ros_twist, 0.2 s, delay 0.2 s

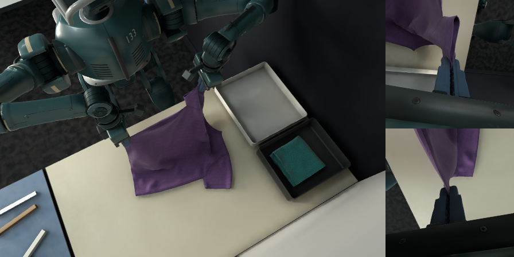R 363 -97 992, 16 3 -99, 99 2 16, 3. L 305 206 992, -9 -17 -98, -99 8 8, 3. Base. Camera 747 -44 1807, -36 17 -92, 47 88 -2

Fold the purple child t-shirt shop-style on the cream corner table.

right_twist: {linear: {x: -0.050, y: -0.010, z: -0.061}, angular: {x: 0.00, y: 0.15, z: -0.07}}
right_gripper: {position: 0.000}
left_twist: {linear: {x: -0.036, y: -0.002, z: -0.036}, angular: {x: 0.05, y: 0.07, z: -0.04}}
left_gripper: {position: 0.000}
cmd_vel: {linear: {x: 0.000, y: 0.000}, angular: {z: 0.00}}
